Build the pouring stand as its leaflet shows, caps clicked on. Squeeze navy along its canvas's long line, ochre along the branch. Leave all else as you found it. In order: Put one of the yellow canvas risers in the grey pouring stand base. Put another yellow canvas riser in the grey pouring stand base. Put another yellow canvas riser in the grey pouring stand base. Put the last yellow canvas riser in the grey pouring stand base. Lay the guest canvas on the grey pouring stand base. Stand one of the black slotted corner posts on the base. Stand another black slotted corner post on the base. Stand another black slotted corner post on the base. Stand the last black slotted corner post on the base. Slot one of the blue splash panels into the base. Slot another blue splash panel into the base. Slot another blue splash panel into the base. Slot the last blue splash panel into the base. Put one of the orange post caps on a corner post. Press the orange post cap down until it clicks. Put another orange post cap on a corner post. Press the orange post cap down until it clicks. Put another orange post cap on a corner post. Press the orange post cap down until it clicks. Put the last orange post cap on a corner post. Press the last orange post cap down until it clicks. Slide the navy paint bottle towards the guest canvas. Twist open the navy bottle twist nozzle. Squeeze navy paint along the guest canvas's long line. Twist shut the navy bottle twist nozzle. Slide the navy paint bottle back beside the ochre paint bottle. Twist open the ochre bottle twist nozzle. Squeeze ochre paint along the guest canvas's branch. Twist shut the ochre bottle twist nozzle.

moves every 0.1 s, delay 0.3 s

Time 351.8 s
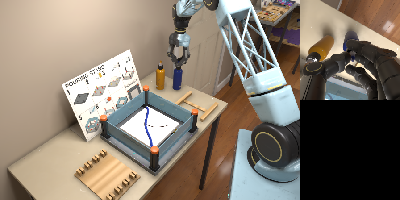C538 R540675564500600500590500457006t500491674i530501674m500519678r470501674e555551463

R500500501500511500500t500512495
R501499500t500506498m500491498
R501499500t500500499m500499500
Rt500500499i500501500m500501500r500501500
Rt500500499
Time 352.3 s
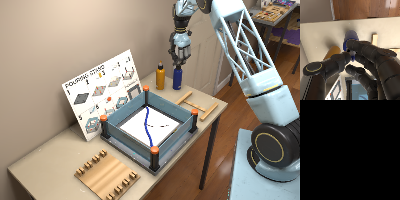C538 R540674565501600499569499428006t500490675i530501674m500520679r470501674e552552463

Rt500500499i500502500m500501499r500502500
Rt500499499i500503500m500501499r500503500
Rt500494500i500507501m500505500r500507501
Rt500489501i500513503m500506500r500514503
Ri500513503m500504500r500513503
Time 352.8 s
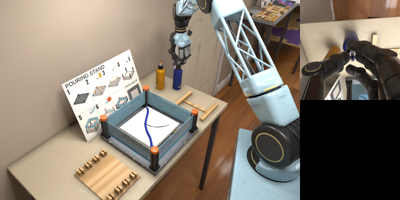C538 R540674565501600499569499428010t500488674i530502674m500522679r470502674e552552463

Rt500494501i500510502m500500499r500510502
Ri500506502m500498500r500506502
Rm500497500
Ri500502501m500497500
Rm500497500r500501500
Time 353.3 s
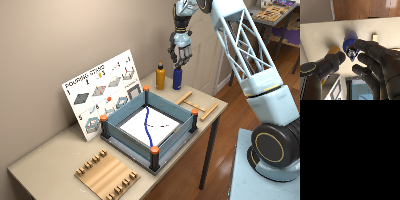C538 R540674565501600500569499428024t500478675i530517677m500526678r470517677e552552463

Ri500501500m500497500
Rm500497500
Rt500499501i500501500m500499500r500501500
R500500499503497498500t500495501i500505500m500503500r500505500
R500499498507491495500t500492500i500508500m500507500r500508500
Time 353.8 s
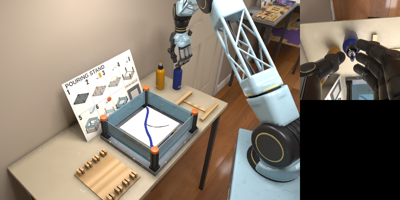C538 R540674565501600500569499428020t500478675i530520678m500522678r470520678e552552463

R499498497509487493500t500490500i500510500m500510500r500510500
R499498497510486492500t500492500i500508500r500508500
R500499498510486492500
R499499497510486492500
R499499497511486492500
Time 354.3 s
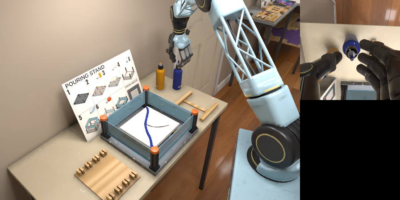C538 R540674564508599511579501439038t500469676i530529678m500530678r470529678e548548457

R500499497511486491500
R500502497509488492500
R500504498507490494500
R500508499505494496500
R500512499
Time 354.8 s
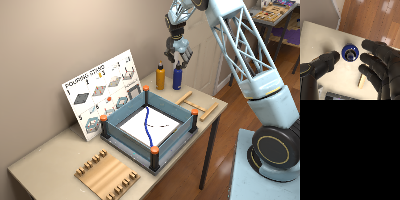C538 R540674564515594529591498458042t500467676i530532678m500531678r470532678e544545449

R500514499
R501514500500500500500
R501509500
R500504500
hold
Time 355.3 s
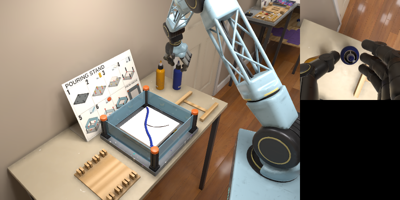C538 R540680563517592535594496465042t500467676i530532678m500531678r470532678e539546447

R500500500t500503500i500497500m500498500r500498500
Rt500506500i500494500m500494500r500494500
Ri500491500m500491500r500491500
Rt500506500i500494500m500495500r500495500
Rt500506500i500494500m500494500r500495500
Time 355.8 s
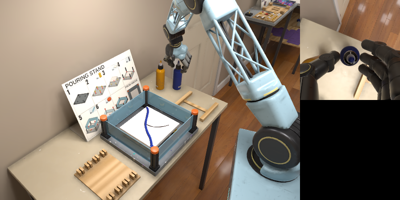C538 R540681563517592535594496465040t500468676i530530678m500531678r470531678e539546447

Rt500501500i500499500m500499500r500499500
Rt500503498i500498499m500497499r500498499
Rt500508497i500497499m500495498r500496499
Rt500512495i500494498m500493497r500494498
Rt500511496
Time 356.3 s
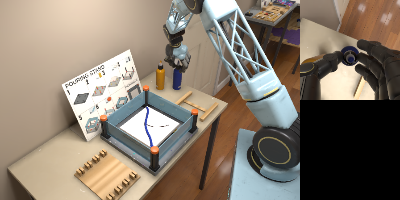C538 R540681563517592535594496465027t500474676i530522678m500524679r470523678e539546447

Rt500511497i500495499m500490498r500496499
Rt500509497m500488497
Rm500487497r500498500
Rt500508498r500498500
Rt500507498r500499500
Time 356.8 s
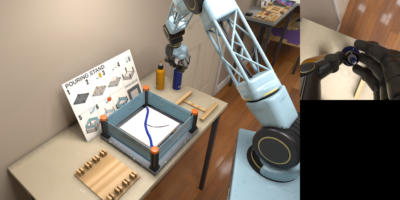C538 R540681563517592535594496465024t500479674i530516676m500526679r470517676e539547447

R500499500t500506498m500488497
R500496500t500505498i500501500m500490497r500501500
R499493501t500504499i500502501m500491498r500502501
R495493505500498500500t500503499
R491496511500496500500i500502501r500502501
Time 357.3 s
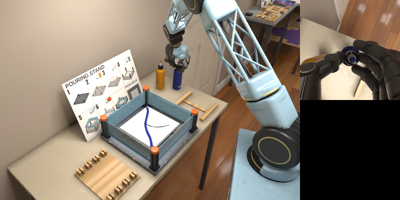C538 R540681563517592535594496465024t500478675i530514676m500525679r470515676e539547447

R486499518500494500500t500503499m500492498
R481499523500492500500t500503499i500502500m500493498r500502500
R477499524500489500500t500502499e507510517
R476499525501487500500e510509518
R475499523501484501500t500504499m500492497
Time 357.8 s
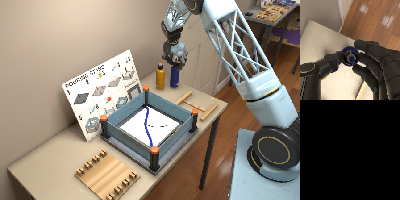C538 R536679569515592536596496471024t500477675i530517677m500524679r470517677e540548449

R474498520500482501500t500507498i500499500m500491497r500499500
R475499516500480501500t500508497i500498499r500498499
R476499513500479501500t500509497i500497499m500491497
R478499508501479501500t500508498i500498500
R480498505501480501500t500507498r500499500
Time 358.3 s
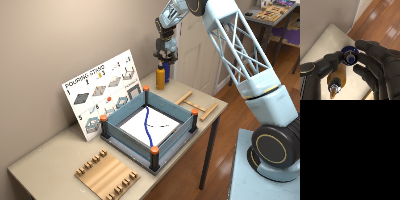C538 R523679581505592538600495497024t500476676i530518677m500523679r470518677e544553458

R481499502500480501500
R482499501500479501500t500506499i500501500m500491498r500500501
R482499499500479501500t500504499m500492498r500501501
R482499496500480501500
R480499492500480501500t500502499i500502500m500493497r500502500
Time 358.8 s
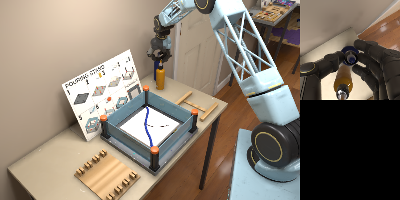C538 R511679584490592538593496536024t500477676i530515677m500524679r470516676e554554466

R479499488500481501500i500502501m500494498
R479499484500484501500t500501500i500502501r500502501
R481499482499488500500t500503499m500494498
R487501486499493500500t500505498i500499500m500493498r500499500
R492503491500496500500
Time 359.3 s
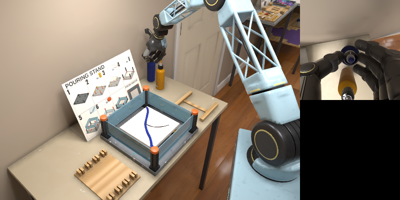C538 R501679581478592533578496563025t500476676i530518677m500524679r470518677e561555470

R497505496500498501500
R499505498t500504499e505503504
Re504502504
hold
hold
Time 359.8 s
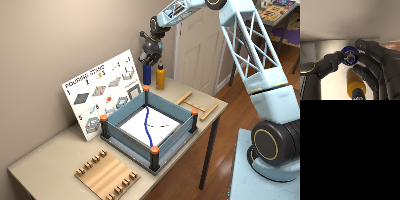C538 R496681576475592530571496570024t500476676i530517677m500524679r470518677e562554470

R500501500
Rt500503499m500495499
Rt500501500m500499500
R500500500t500499500m500501500r500501500
Ri500501500
